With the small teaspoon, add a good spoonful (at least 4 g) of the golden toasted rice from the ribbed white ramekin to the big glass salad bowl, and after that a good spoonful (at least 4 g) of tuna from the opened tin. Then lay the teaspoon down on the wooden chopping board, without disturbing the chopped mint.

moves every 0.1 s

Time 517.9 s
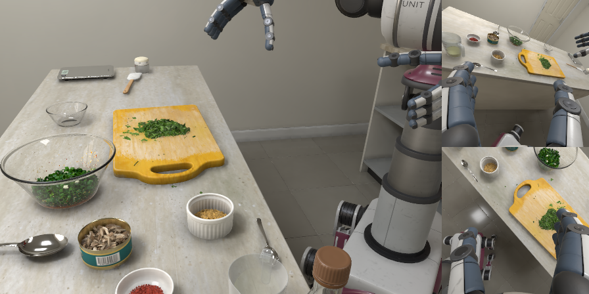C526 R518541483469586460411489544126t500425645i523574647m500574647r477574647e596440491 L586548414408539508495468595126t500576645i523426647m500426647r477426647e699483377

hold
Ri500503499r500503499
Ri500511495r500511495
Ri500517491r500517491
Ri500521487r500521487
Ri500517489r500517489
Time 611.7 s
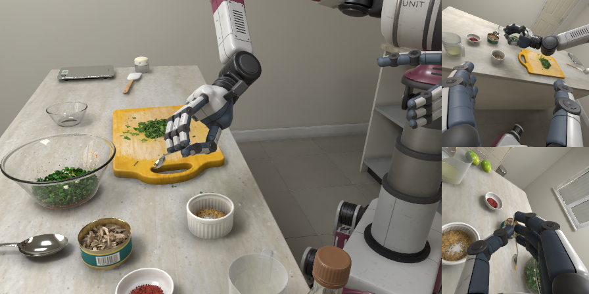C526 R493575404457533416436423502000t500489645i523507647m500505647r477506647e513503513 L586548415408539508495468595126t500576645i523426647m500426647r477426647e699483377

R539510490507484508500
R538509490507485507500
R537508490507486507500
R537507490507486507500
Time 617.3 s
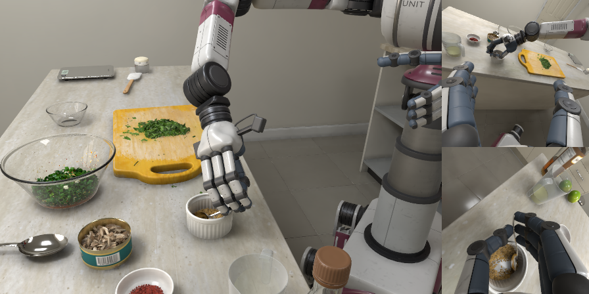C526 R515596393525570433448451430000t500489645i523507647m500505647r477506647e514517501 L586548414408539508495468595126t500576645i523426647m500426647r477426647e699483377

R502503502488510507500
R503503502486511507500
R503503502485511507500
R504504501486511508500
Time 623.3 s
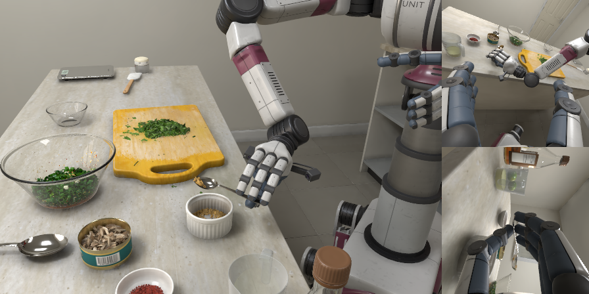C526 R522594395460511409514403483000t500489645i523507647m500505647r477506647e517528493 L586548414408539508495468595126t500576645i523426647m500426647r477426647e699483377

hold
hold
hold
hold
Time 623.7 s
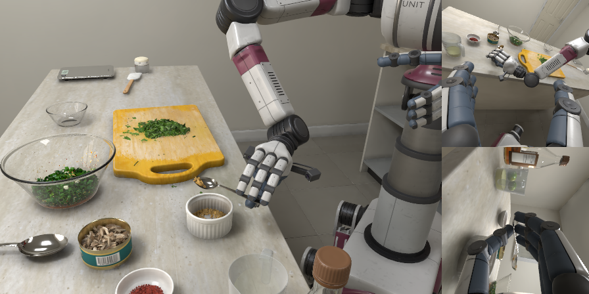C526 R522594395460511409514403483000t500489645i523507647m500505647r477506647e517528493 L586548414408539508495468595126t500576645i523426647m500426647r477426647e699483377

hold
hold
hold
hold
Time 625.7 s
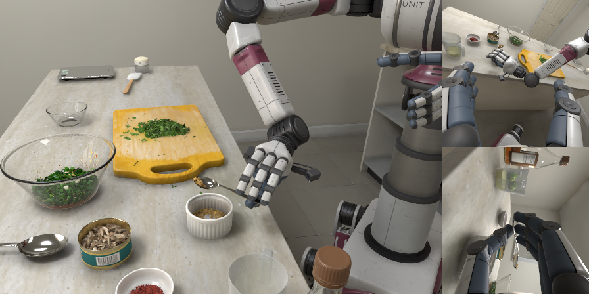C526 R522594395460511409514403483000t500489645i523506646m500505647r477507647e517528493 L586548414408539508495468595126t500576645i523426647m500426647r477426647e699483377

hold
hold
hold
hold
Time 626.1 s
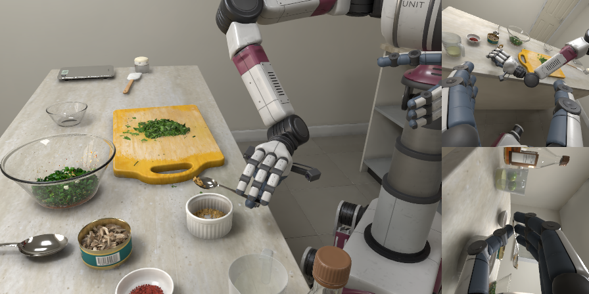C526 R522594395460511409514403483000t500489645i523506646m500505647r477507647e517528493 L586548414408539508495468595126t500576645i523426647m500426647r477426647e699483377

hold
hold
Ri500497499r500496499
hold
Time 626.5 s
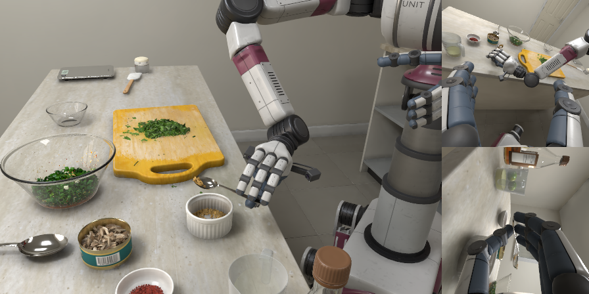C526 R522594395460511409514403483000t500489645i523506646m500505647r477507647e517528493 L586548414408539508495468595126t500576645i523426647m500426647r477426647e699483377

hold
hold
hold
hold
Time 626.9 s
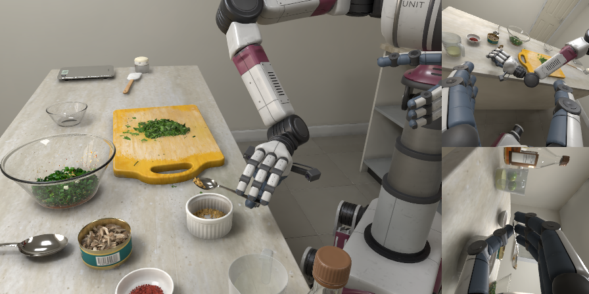C526 R522594395460511409514403483000t500489645i523506647m500505647r477506647e517528493 L586548414408539508495468595126t500576645i523426647m500426647r477426647e699483377

hold
hold
R496494501500501500500
R492487501500502500500
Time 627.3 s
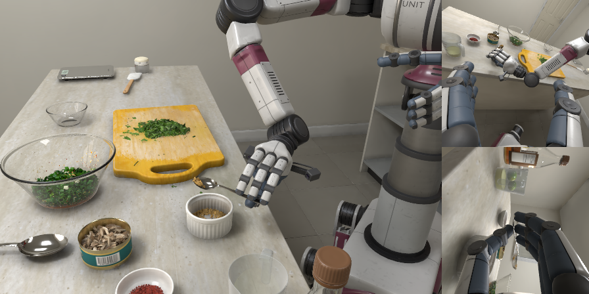C526 R522594395460511409514403482000t500489645i523507647m500505647r477506647e517528493 L586548414408539508495468595126t500576645i523426647m500426647r477426647e699483377

R487481502500503500500e495489511
R482477503500504500500e494487515
R478476503500505500500
R475476503500506500500
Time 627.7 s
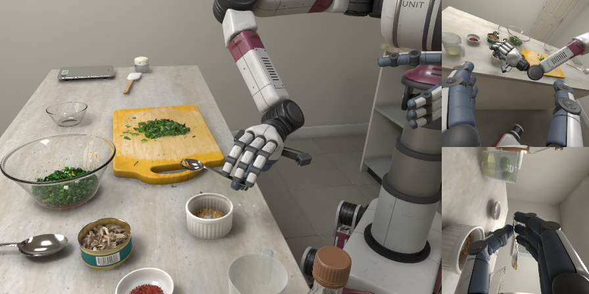C526 R514584396455510411513403482000t500489645i523507647m500505647r477506647e515522498 L586548415408539508495468595126t500576645i523426647m500426647r477426647e699483377

R472481504500507500500
R468485505500508500500
R464491506500509501500
R461496506500510501500
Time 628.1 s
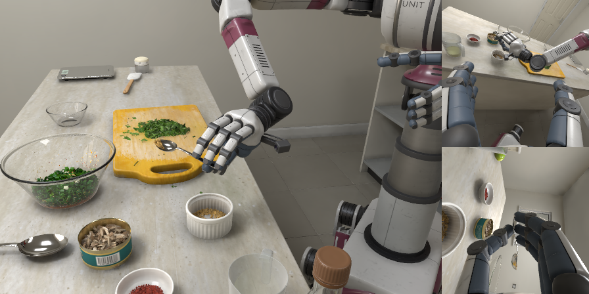C526 R503578398447511416511403481000t500489645i523507647m500505647r477506647e514518502 L586548415408539508495468595126t500576645i523426647m500426647r477426647e699483377

R460499505500510500500
R460500505500510500500e499504504
R460500506500510500500e499506503
R460501506500510500500e500504500
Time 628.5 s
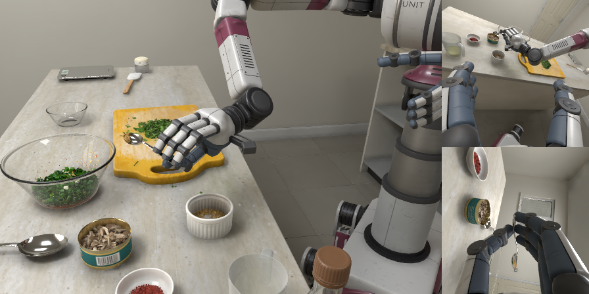C526 R483578401434510426508403479000t500489645i523507647m500505647r477506647e514519503 L586548414408539508495468595126t500576645i523426647m500426647r477426647e699483378

R461500505500510500500e501502496
R461500505500510500500e502501493
R461501506500510500500e502503493
R460501506500509500500
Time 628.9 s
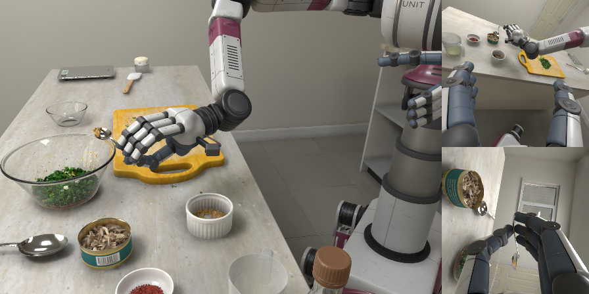C526 R466578403424510436505403478000t500489645i523507647m500505647r477506647e514520501 L586548414408539508495468595126t500576645i523426647m500426647r477426647e699483377

R460501506500509500500
R461500506500510500500
R463500506497510498500
R466500506494509495500
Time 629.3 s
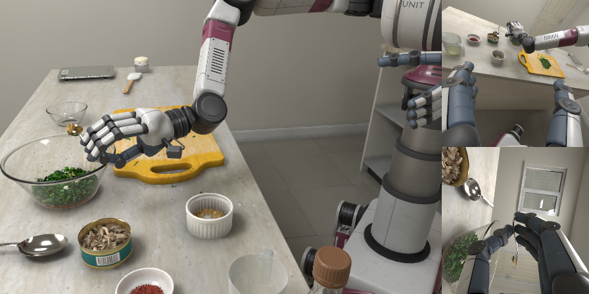C526 R449578406416510447502402480000t500489645i523507647m500505647r477506647e516523497 L586548414408539508495468595126t500576645i523426647m500426647r477426647e699483378

R473499506491508491500
R482499506488506488500
R488498506487505487500
R491498505486504487500
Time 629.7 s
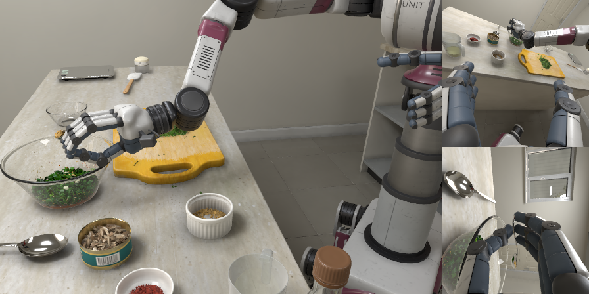C526 R441578408413515453485401496000t500489645i523507647m500505647r477506647e516524497 L586548414408539508495468595126t500576645i523426647m500426647r477426647e699483377

R493498504486504487500
R494499505486503487500e497502512
R493498505486503488500e497504512
R492499506486504488500
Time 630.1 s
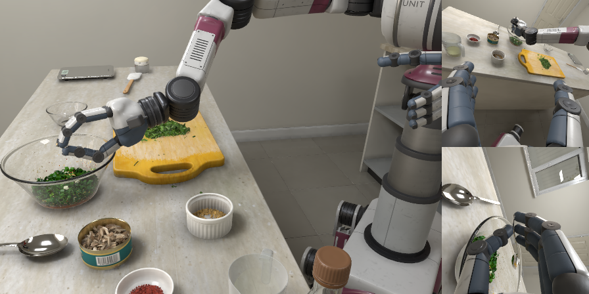C526 R438577410414522453467407517000t500489645i523507647m500505647r477506647e514525501 L586548415408539508495468595126t500576645i523426647m500426647r477426647e699483377

R492500506486504488500
R492499506486505488500
R492499507486505488500r500496498
R491499508486505488500
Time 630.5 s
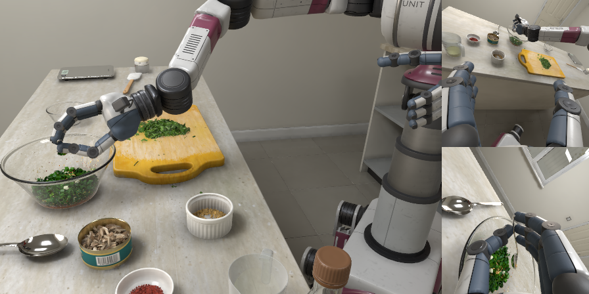C526 R435577412415527454455418535000t500489645i523507647m500505647r477506647e514525504 L586548414408539508495468595126t500576645i523426647m500426647r477426647e699483377

R490499508486506488500
R490500508486507488500
R490500508487507488500
R490499509487506489500
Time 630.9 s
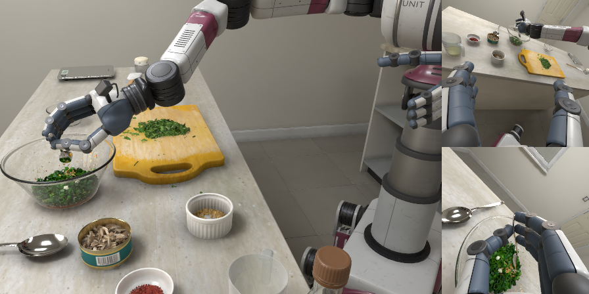C526 R430577416417534456445439557000t500489645i523507647m500505647r477506647e513525506 L586548414408539508495468595126t500576645i523426647m500426647r477426647e699483377

R490498509486506489500
R490499509486506488500
R490500508486507488500
R490500508486507488500
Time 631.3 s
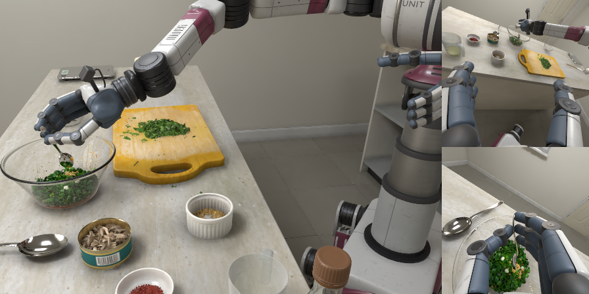C526 R426577420419539456443463573000t500489645i523507647m500505647r477506647e513526508 L586548414408539508495468595126t500576645i523426647m500426647r477426647e699483377

R490499508486506488500
R490499509487506489500
R492499507489505491500
R494500505492504493500
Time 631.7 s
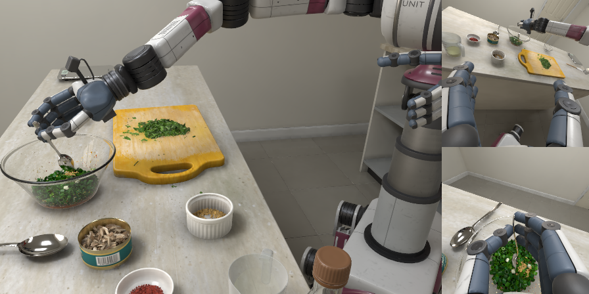C526 R422577423421543456445484582000t500489645i523507647m500505647r477506647e513526510 L586548415408539508495468595126t500576645i523426647m500426647r477426647e699483377

R497500503496502496500
R499500501
hold
R500500500500500500500
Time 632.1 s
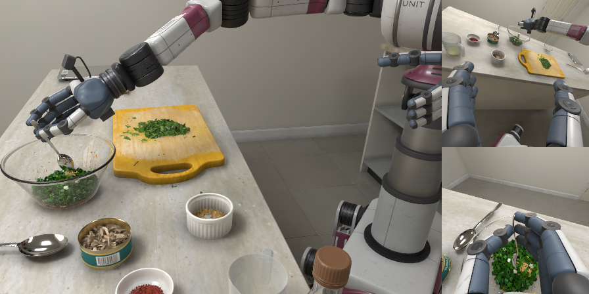C526 R421576424423544455446491584000t500489645i523507647m500505647r477506647e513526510 L586548415408539508495468595126t500576645i523426647m500426647r477426647e699483377

hold
hold
hold
hold
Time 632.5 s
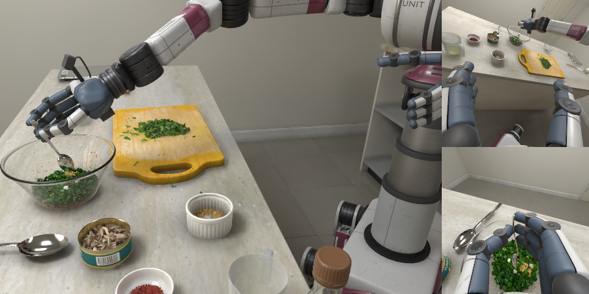C526 R421577424423544455446492584000t500489645i523507647m500505647r477506647e513526510 L586548415408539508495468595126t500576645i523426647m500426647r477426647e699483377

hold
hold
hold
hold
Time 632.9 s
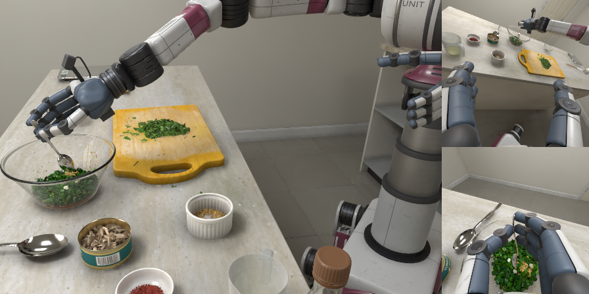C526 R421577424423544455446491584000t500489645i523507647m500505647r477506647e513526510 L586548415408539508495468595126t500576645i523426647m500426647r477426647e699483377

hold
hold
hold
hold
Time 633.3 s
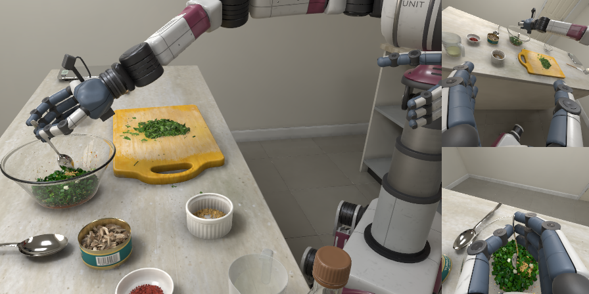C526 R421577424423544455446491584000t500489645i523507647m500505647r477506647e513526510 L586548414408539508495468595126t500576645i523426647m500426647r477426647e699483377

hold
hold
hold
hold
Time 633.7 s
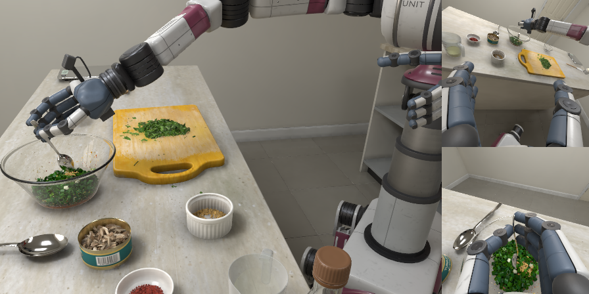C526 R421577424423544455446491584000t500489645i523507647m500505647r477506647e513526510 L586548414408539508495468595126t500576645i523426647m500426647r477426647e699483377

hold
hold
hold
hold
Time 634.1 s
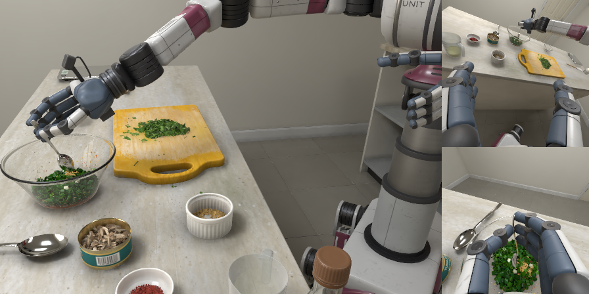C526 R421577424423544455446491584000t500489645i523507647m500505647r477506647e513526510 L586548414408539508495468595126t500576645i523426647m500426647r477426647e699483377

hold
hold
hold
hold
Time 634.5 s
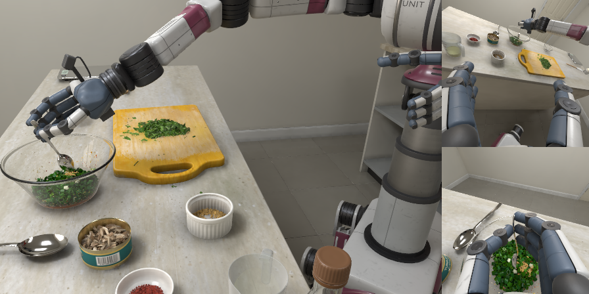C526 R421577424423544455446491584000t500489645i523507647m500505647r477506647e513526510 L586548414408539508495468595126t500576645i523426647m500426647r477426647e699483377

hold
hold
hold
hold
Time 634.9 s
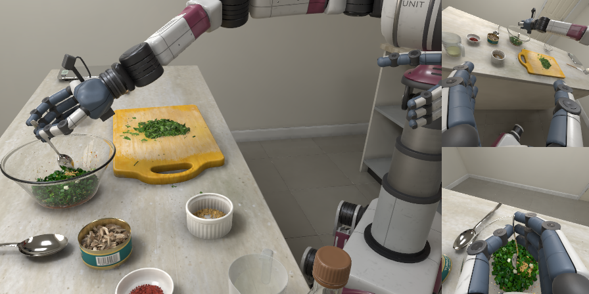C526 R421577424423544455446491584000t500489645i523507647m500505647r477506647e513526510 L586548414408539508495468595126t500576645i523426647m500426647r477426647e699483377

Ri500497499r500495498
hold
hold
hold
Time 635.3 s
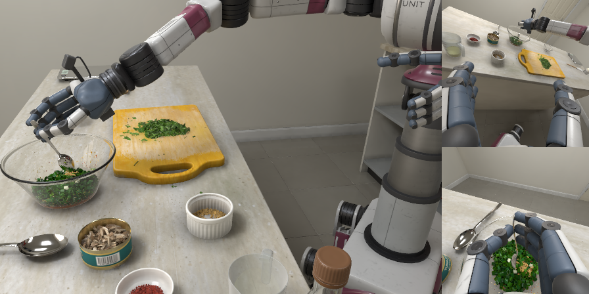C526 R421577424423544455446491584000t500489645i523507647m500505647r477506647e513526510 L586548414408539508495468595126t500576645i523426647m500426647r477426647e699483377

hold
hold
hold
hold
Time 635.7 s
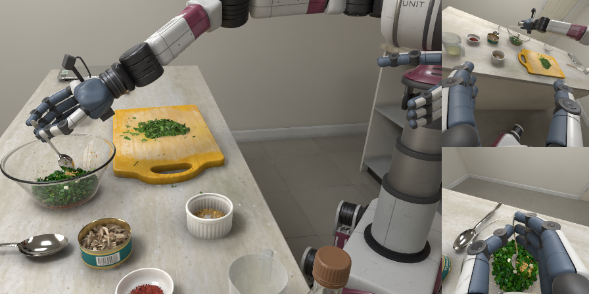C526 R421577424423544455446491584000t500489645i523507647m500505647r477506647e513526510 L586548414408539508495468595126t500576645i523426647m500426647r477426647e699483377

hold
hold
hold
hold
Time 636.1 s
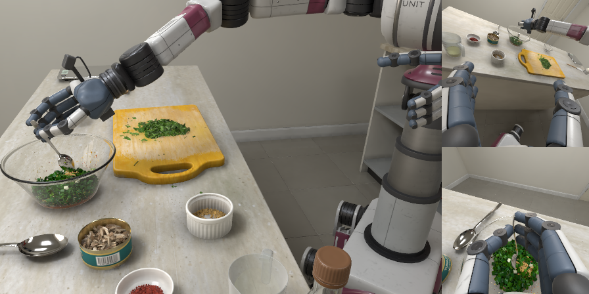C526 R421577424423544455446491584000t500489645i523507647m500505647r477506647e513526510 L586548414408539508495468595126t500576645i523426647m500426647r477426647e699483377

hold
hold
hold
hold
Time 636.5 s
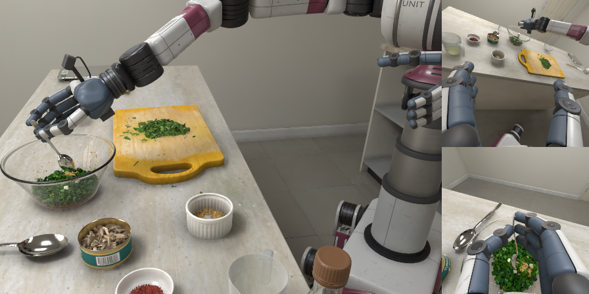C526 R421577424423544455446491584000t500489645i523507647m500505647r477506647e513526510 L586548414408539508495468595126t500576645i523426647m500426647r477426647e699483377

hold
hold
hold
hold
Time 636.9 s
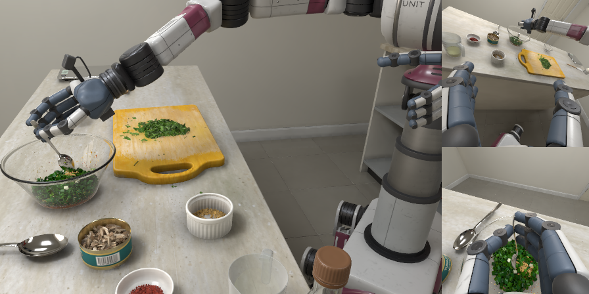C526 R421577424423544455446491584000t500489645i523507647m500505647r477506647e513526510 L586548414408539508495468595126t500576645i523426647m500426647r477426647e699483377

hold
hold
hold
hold
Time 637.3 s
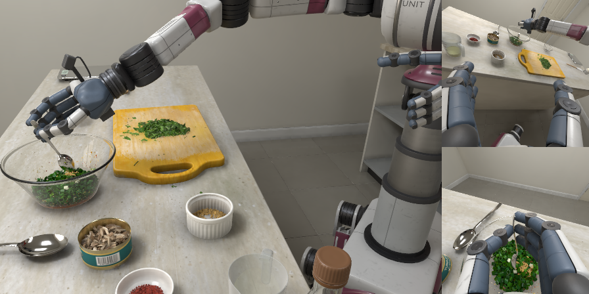C526 R421577424423544455446491584000t500489645i523507647m500505647r477506647e513526510 L586548414408539508495468595126t500576645i523426647m500426647r477426647e699483377

hold
hold
hold
hold
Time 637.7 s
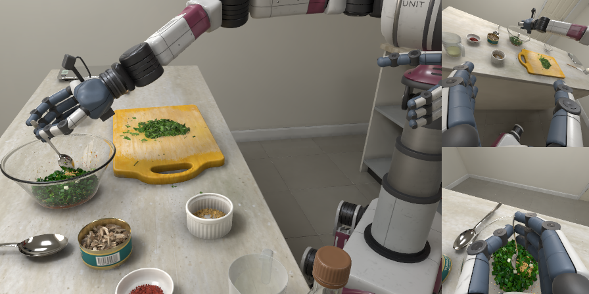C526 R421577424423544455446491584000t500489645i523507647m500505647r477506647e513526510 L586548414408539508495468595126t500576645i523426647m500426647r477426647e699483377

hold
hold
hold
hold
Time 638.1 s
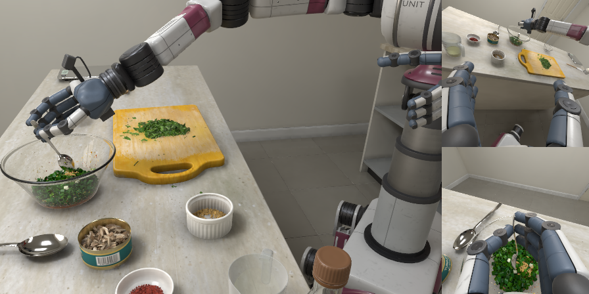C526 R421577424423544455446491584000t500489645i523507647m500505647r477506647e513526510 L586548414408539508495468595126t500576645i523426647m500426647r477426647e699483377

hold
hold
hold
hold
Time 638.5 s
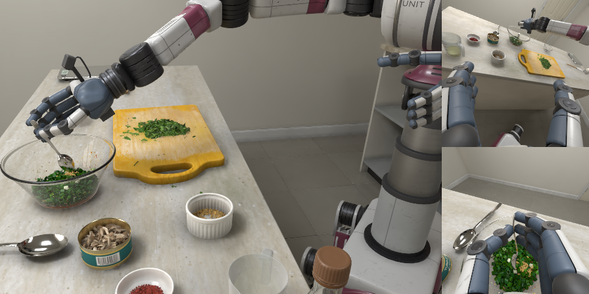C526 R421577424423544455446491584000t500489645i523507647m500505647r477506647e513526510 L586548414408539508495468595126t500576645i523426647m500426647r477426647e699483377

hold
hold
hold
hold
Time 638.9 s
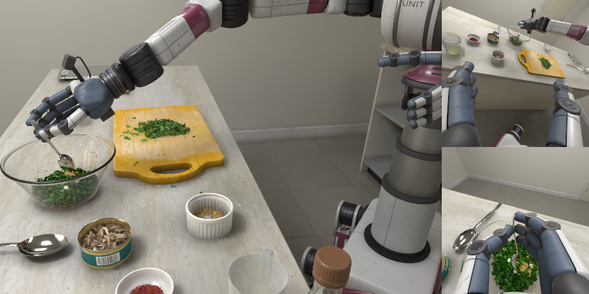C526 R421577424423544455446491584000t500489645i523507647m500505647r477506647e513526510 L586548414408539508495468595126t500576645i523426647m500426647r477426647e699483377

hold
hold
hold
hold
